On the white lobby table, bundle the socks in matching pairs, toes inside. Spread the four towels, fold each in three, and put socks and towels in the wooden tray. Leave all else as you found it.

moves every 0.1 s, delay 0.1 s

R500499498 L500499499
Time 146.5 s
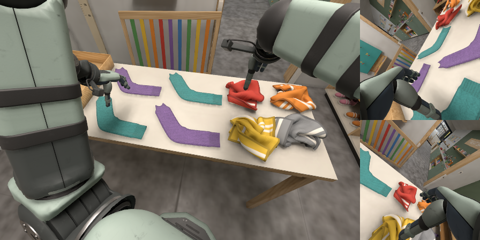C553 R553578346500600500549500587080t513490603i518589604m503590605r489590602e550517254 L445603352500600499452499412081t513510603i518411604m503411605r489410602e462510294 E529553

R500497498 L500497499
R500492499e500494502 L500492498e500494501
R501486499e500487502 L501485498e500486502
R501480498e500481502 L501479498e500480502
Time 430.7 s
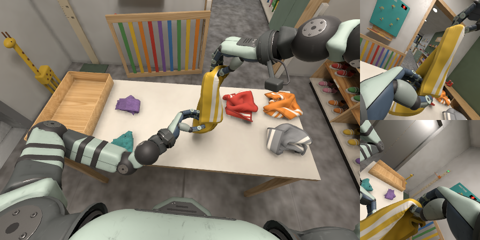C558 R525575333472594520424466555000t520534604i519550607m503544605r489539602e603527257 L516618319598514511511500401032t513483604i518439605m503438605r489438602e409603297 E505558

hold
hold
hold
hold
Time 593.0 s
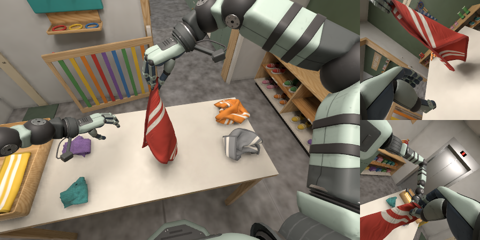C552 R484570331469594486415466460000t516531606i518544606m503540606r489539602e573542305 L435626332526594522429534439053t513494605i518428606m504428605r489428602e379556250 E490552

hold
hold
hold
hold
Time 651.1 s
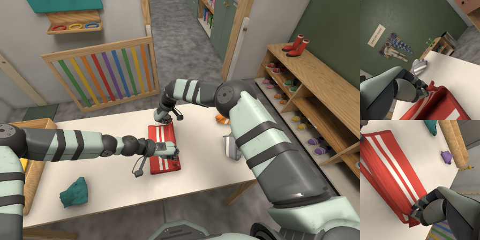C553 R484656366530592523407534487000t514528604i518539605m503537605r489538602e531568314 L493657319533594506408534481000t511469605i519457606m502458606r490462602e408574288 E490552

R493505497503500497500 L491505497501500497500
R491507496503501497500 L487507497501500496500
R491507497503501497500 L487506497501500496500
R492507497503501496500 L488507497501500496500
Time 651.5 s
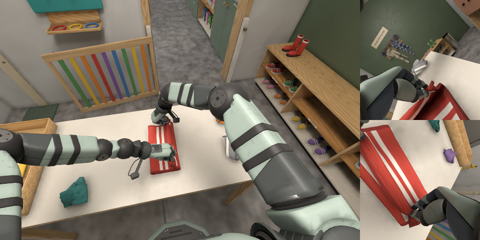C553 R482658366534590526408538489000t514528604i518539605m503537605r489538602e528569313 L490659319538592507410538482000t511469605i519457606m502458606r490462602e405576286 E490552

R493507497502501497500 L489507497501500496500
R494507497502500498500 L491507497
R495507497502500498500 L494507498500500498500
R495507497 L495508498
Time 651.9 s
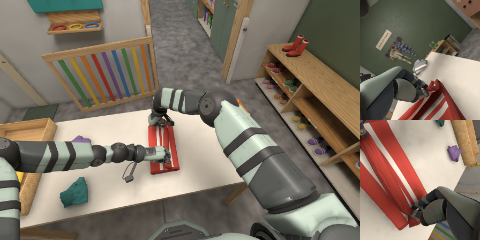C553 R478662365538588528410542491000t514528604i518539605m503537605r489538602e522572311 L485662318542590508411543482000t511469605i519457606m502458606r490462602e402580284 E490552

R495507497501501499500 L495508498500500498500
R496508498501501499500 L495507499501500498500
R496508497501500499500 L495508498
R498504498501500499500
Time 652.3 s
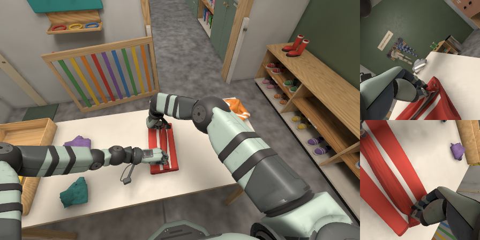C553 R476665365540587529411544492000t514528604i518539605m503537605r489538602e518576309 L483666317544589509413545482000t511469605i519457606m502458606r490462602e401583282 E490552

hold
hold
R502499498
hold
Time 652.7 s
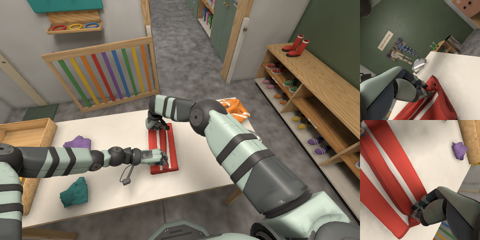C552 R475666365541586530411545493000t514528604i518539605m503537605r489538602e517578308 L482666317544589509413545482000t511469605i519457606m502458606r490462602e400584282 E490552

hold
hold
hold
R502498499
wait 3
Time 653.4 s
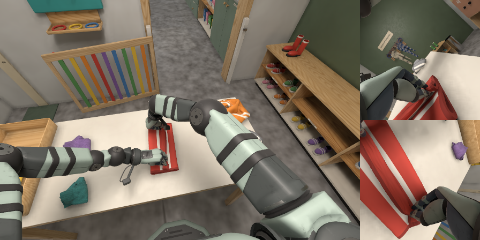C553 R475666365541586530411545493000t514528604i518539605m503537605r489538602e517577308 L482666317544589509413545482000t511469605i519457606m502458606r490462602e400584282 E490552

Rt502526489i497486493m501496497r500502500 Lt505471486i497516492m502507496r499497500
Rt500510496i499502499m500508500r499512502 Lt503489495i499499499m501494499r499489501
R501499498t499490500i501522502m500525502r499527502 L500499499t501513500i500482500m501481500r498476501
Rt499483501i501526501m501528501r500528501 Lt501522500i499478500m500477501r500472501
Rt500478501i499525500m501520500r501515499 Lt501525500i498481499m501483499r500481499
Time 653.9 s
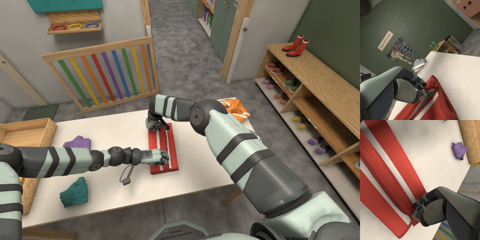C553 R475666365541586530411545493011t513527604i519550606m502552606r488556605e517577308 L482666317544589509413545482011t512471604i519448606m503447606r488446604e400584282 E490552

Rt500488500i499513499m501511499r501506498 Lt501514499i499488499m500489499r501491498
Ri499504499r501502498 Lt500504499m500496499r501497499
hold
hold
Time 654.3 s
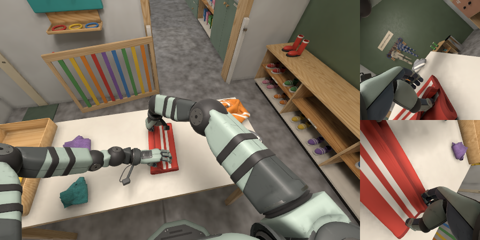C553 R475666365541586530411545493044t513511604i518568605m503568605r490567602e517577308 L482666317544589509413545482045t513489604i517432605m503433605r489432602e400584282 E490552

Rr500501500
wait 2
R501498498 L500499499
hold
L500499499
R500499498 L500498499
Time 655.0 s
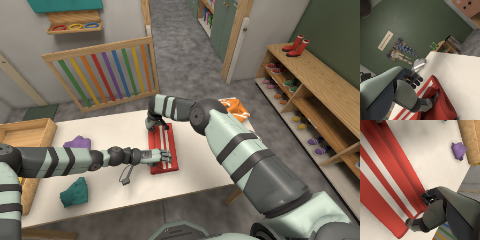C553 R475665365541586530411545493044t513510604i518568605m503568605r490568602e517577308 L482666317544589509413545482045t513489604i518432605m503433605r489432602e400584282 E490552

R500498499499500501500
R500497499498499502500 L500497499500500502500
R501495499498499503500 L499496499499500504500
R501495498498499504500 L500495499499500504500
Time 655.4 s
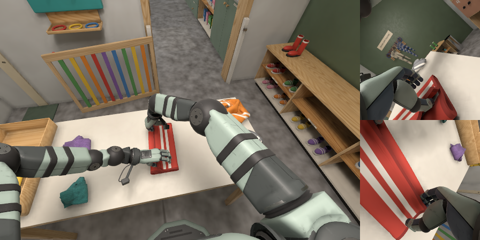C553 R474665365539588528410543491044t513510604i518568605m503568605r490568602e517577308 L481665317543590509412544482045t513489604i518432605m503433605r489432602e400583282 E490552

R500495498498499504500 L500497498499500504500
R500496498497499504500 L499496498499500504500
R500493499496499505500 L499494498499500506500
R500488499494499507500 L499489499499500508500e502483502
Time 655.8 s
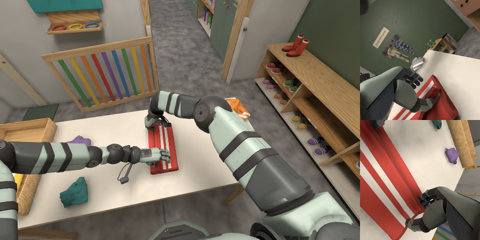C553 R473663364533591525408536488044t513510604i518568605m503568605r490568602e521576310 L480664317536593507409537481045t512489604i518432605m503433605r489432602e400577283 E490552

R500484499493499509500 L500485499498500510500e503478502
R500483499492499510500 L500483499498500511500
R501484499492499511500 L500484498498500511500
R501484499492498511500 L499485498498500511500
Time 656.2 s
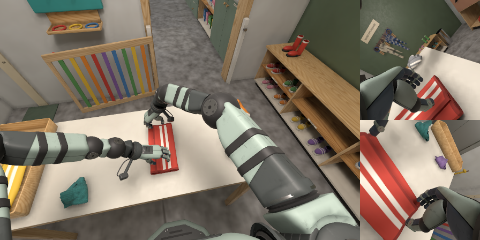C553 R472658364521596516404524484044t513510604i518568605m503568605r490568602e524575312 L479658317524597505405524481045t512489604i518432605m503433605r489432602e401570283 E490552

R501487499494499508500 L499488499498500508500
R501493498 L500494499499500504500
hold
hold
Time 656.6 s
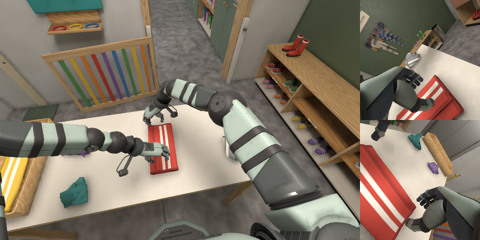C553 R472654364512599510403513481044t513510604i518568605m503568605r490568602e528575313 L478655316514599503403515480045t512489604i518432605m503433605r489432602e404562284 E490552

hold
R501499499
hold
L502499499
hold
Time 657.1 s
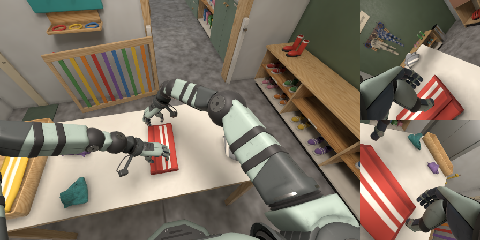C553 R472654364512599510403514481044t513510604i518568605m503568605r490568602e528575313 L479655317515599503403515480045t512489604i518432605m503433605r489432602e404562284 E490552

hold
hold
R500507496498503503500t500502500i500499500r500498500 L500507499500501501500t500498500i500501500r500502500
R499514495497507505500t500507500i500497500m500498500 L498514499500502503500t500494500i500503500m500502500
R500518494496509506500t500502500i500499500m500499500r500499500 L497518500499502503500t500498500i500501500m500501500
